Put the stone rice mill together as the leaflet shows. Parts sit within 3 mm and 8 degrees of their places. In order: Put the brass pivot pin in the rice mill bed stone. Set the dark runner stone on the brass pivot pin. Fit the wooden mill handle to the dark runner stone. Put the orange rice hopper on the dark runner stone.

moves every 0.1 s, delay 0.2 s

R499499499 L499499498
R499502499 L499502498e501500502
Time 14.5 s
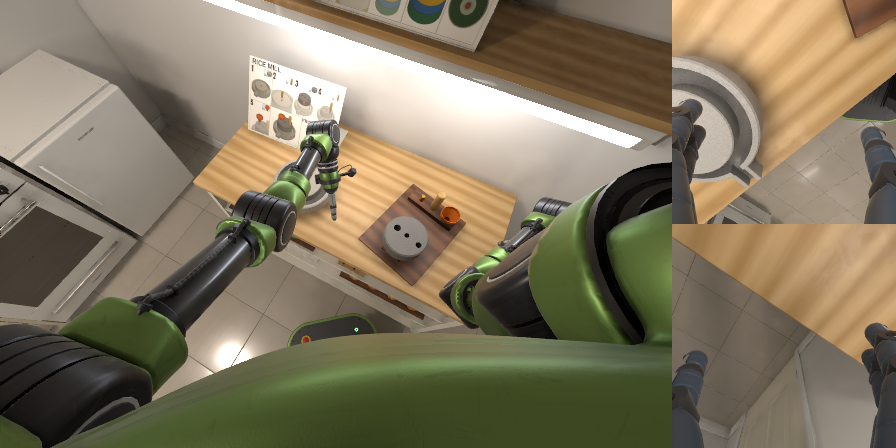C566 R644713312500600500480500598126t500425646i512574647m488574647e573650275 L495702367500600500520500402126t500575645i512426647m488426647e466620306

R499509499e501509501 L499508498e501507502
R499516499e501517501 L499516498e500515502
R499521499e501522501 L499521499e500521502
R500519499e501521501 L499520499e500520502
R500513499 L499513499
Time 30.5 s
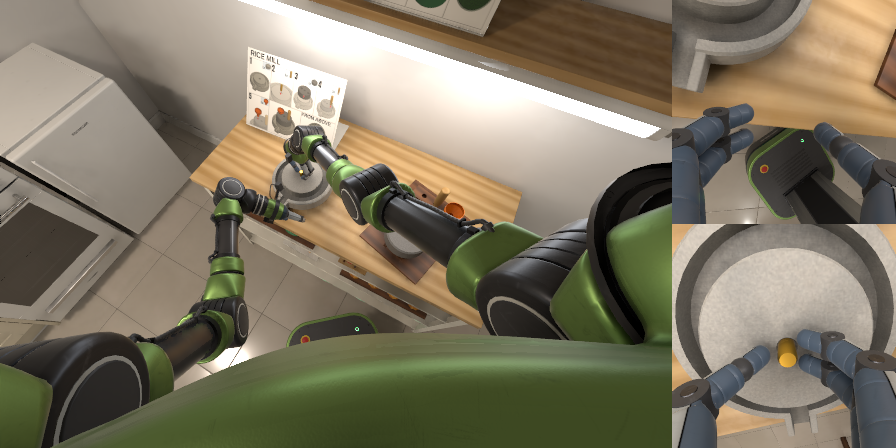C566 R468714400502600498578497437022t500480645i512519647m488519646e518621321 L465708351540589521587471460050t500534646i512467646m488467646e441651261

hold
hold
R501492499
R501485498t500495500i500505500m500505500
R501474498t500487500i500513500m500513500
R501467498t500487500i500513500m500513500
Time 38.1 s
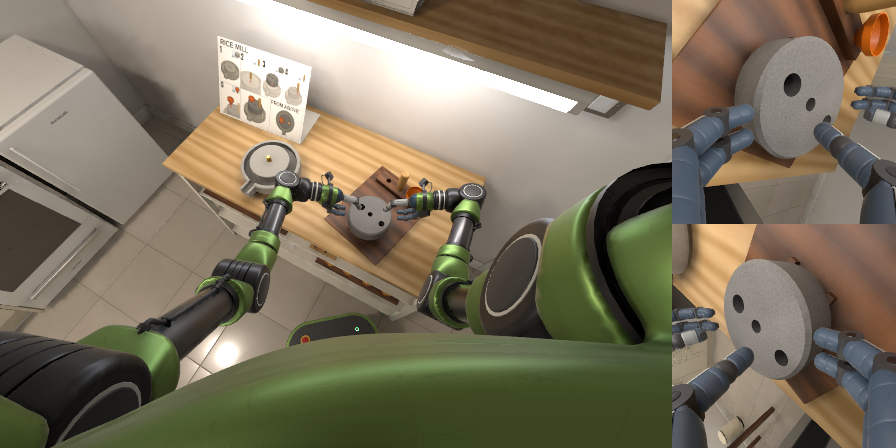C566 R550707356439578511579562499050t500466645i512533647m488533646e560652274 L512708359562579502578439488050t500534646i512467646m488467646e451643280

R498509500500500499500 L498508498
R497514501 L498514498
R496518501 L500518499
R494518500 L503518499
R493515499 L506515499
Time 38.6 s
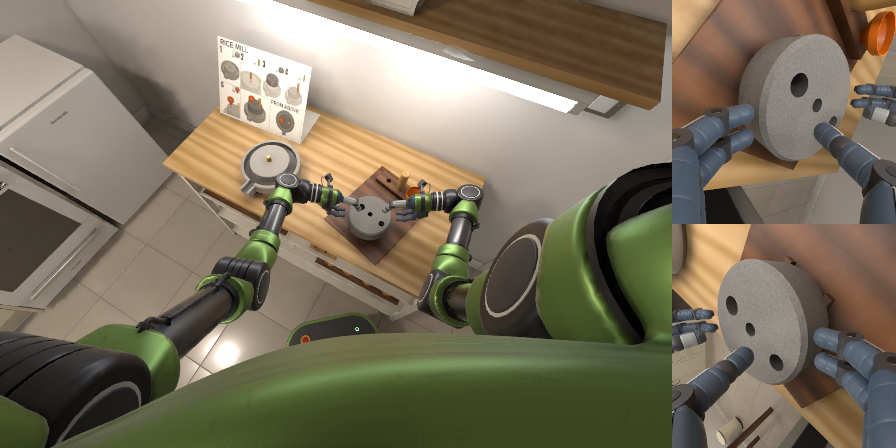C566 R549711356439579511579561499050t500466645i512533647m488533646e560652275 L512711359562579502578439488050t500534646i512467646m488467646e451643281

R490511499 L508511498
R488507500 L511506498
R486504500 L513504497
R484501500 L514501497
R484500500 L514500497
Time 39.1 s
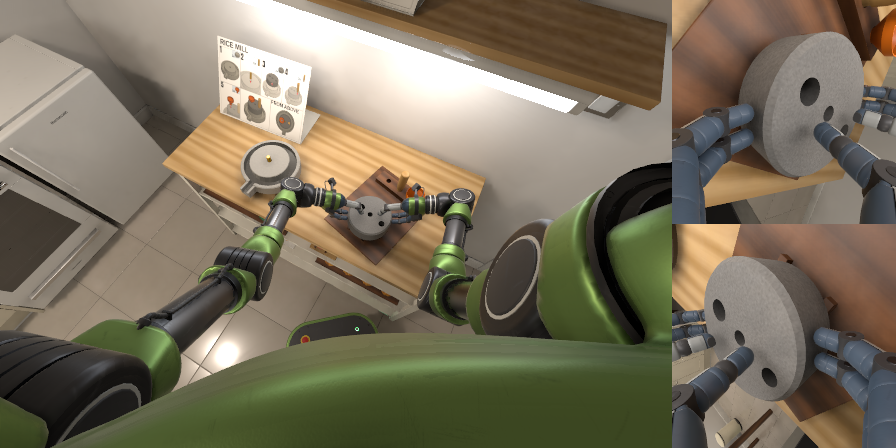C566 R545716356439579511579561499051t500466645i512534647m488534646e560652276 L516716359562579502578439488051t500534646i512466646m488466646e453640286

R484501499m500496500 L515500497i500503500m500505500
R485503499i500493500m500492500 L514502497i500506501
Ri500489500m500488500 Li500509501m500511501
Ri500486500m500484500 L510503497499501497500i500512501m500515501
R490505499i500483500m500482500 Li500514501m500517500
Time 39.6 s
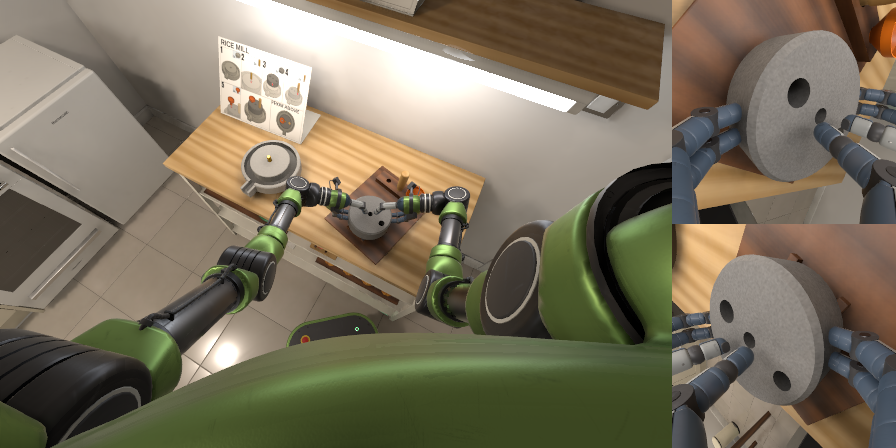C566 R543715358442581512581558499061t500466645i512544646m488544646e559652276 L518716360559580503580441489059t500534646i512458646m488457646e455640287

Ri500481499m500479500 Li500516501m500519500
Ri500479499m500477500 Li500517500m500521499
Ri500477499m500475499 Li500519500m500523499
Ri500476499m500474499 Li500520500m500524499
Ri500474498m500472498 Li500521499m500525498
Ri500473497m500471497 L511503497i500521499m500526497
Ri500472497m500470497 Li500522499m500527497
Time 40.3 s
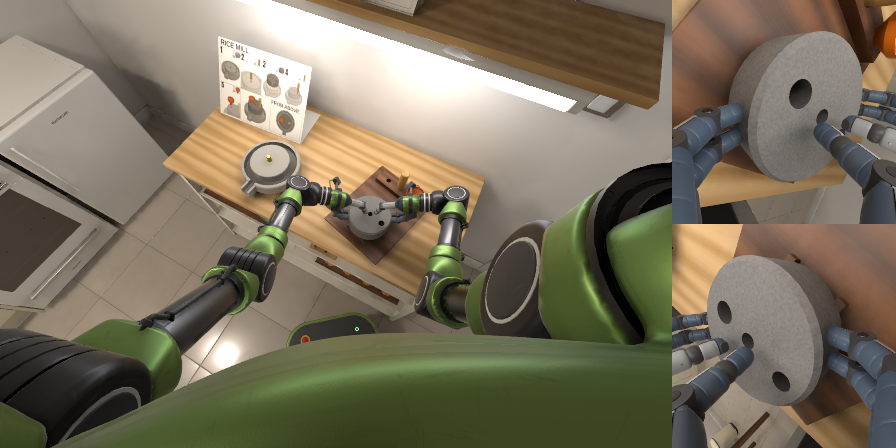C566 R544715358443582512582557498058t500466645i512541647m488542647e559652276 L517716360558581503581442490056t500534646i512461647m488459647e454640286

Ri500471496m500468496 Li500523498m500528496
Ri500470495m500467495 Li500524498m500529496
Ri500469494m500466494 Li500524497m500530495
Ri500468494m500465494 Li500525497m500531495
Ri500467493m500464493 Li500525497m500532494
Ri500466493m500463492 Li500526497m500533494
Ri500466492m500462491 Li500526496m500533493
Ri500465492m500461491 Li500526496m500534493
Ri500464491m500461490 Li500526496m500534492
R486502499m500460490 L514500496i500527496m500535492
R486497499i500463490m500459489 L514496496i500527495m500536491
R486491499m500458488 L514489496i500528495
R486479499i500462489 L514477496m500537490
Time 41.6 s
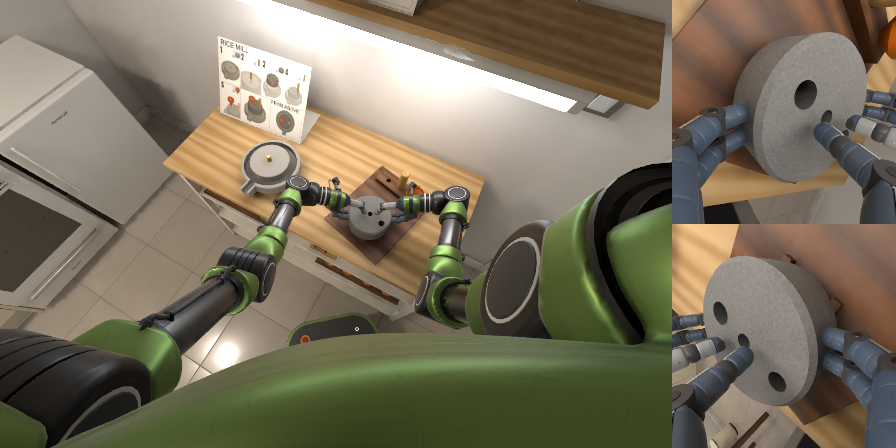C566 R544716357444582512582557498055t500466645i512538647m488539647e559652275 L517716360557582502582443490054t500534646i512464647m488462647e454640285

R486466498i500461488 L513464496i500529494m500539489
R487456497i500460488m500457487 L513452495i500533493m500541488
R487451495i500459487 L512447494i500535492m500543487
R487453495m500457486 L512448494i500536491m500544486
R487458497i500458486m500456485 L513453496i500537490m500546485
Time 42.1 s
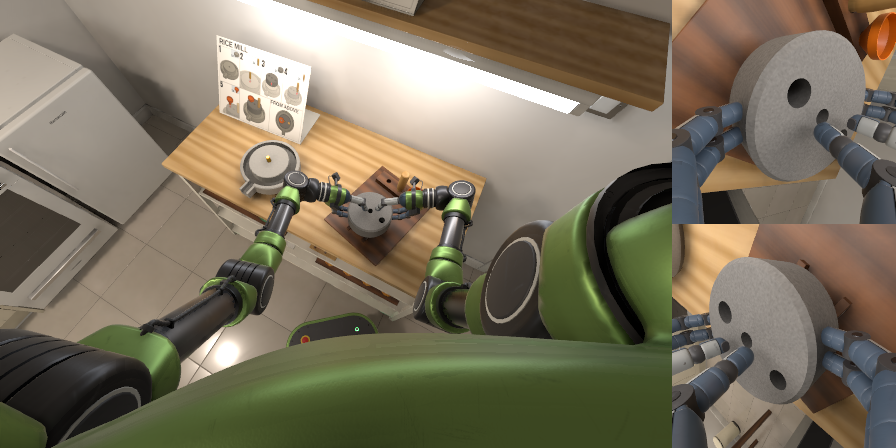C566 R544704356443582511582557498055t500466645i512538647m488539647e557653269 L517705358558581502581442490057t500534646i512460648m488459648e452644276

R487468499 L513464497i500538489m500546484
R487478500i500457485 L513474498i500539488
L513482497i500539488
R486492498 Li500539487
Li500539487
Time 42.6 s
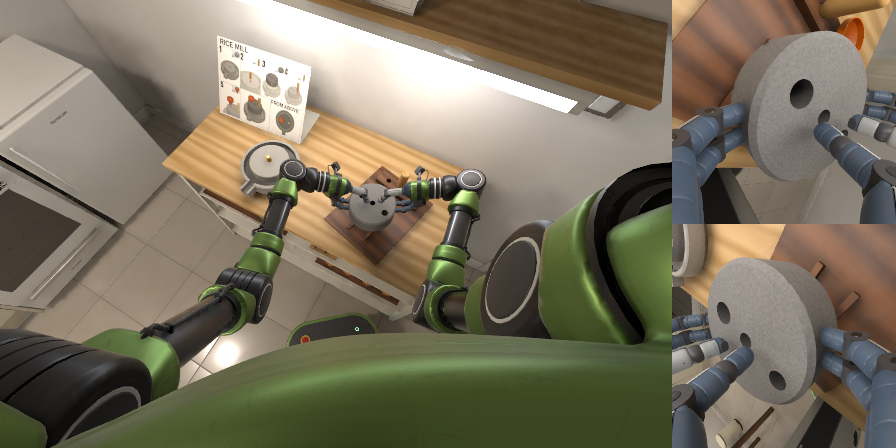C566 R544693356443582511582557498055t500466645i512537647m488538647e557653269 L517694358558581502581442490055t500534646i512462647m488461648e452645274

Li500540487
Li500540486
hold
L514493497i500541486
B502502500
B506508500
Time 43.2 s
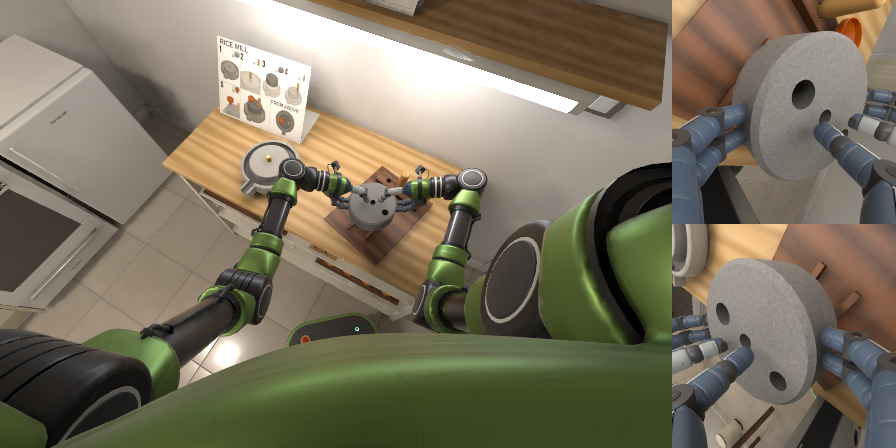C566 R544693356443582511582557498055t500466645i512537647m488539647e557653269 L516694358558581502581442490054t500534646i512463647m488462647e452646274

Li500542486 B512516500
Li500542485 B519524500
B525532500
B530539500
B534544500
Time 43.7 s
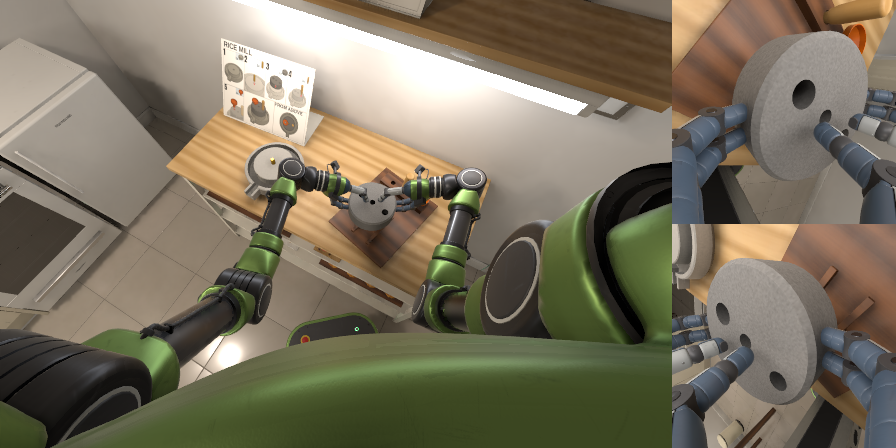C566 R542693357443581512582557498055t500466645i512537647m488539647e552653271 L515694359558582502581443490054t500534646i512463647m488462647e447645276

B537547499
B539550499
B540552500
B540551500
B539550500
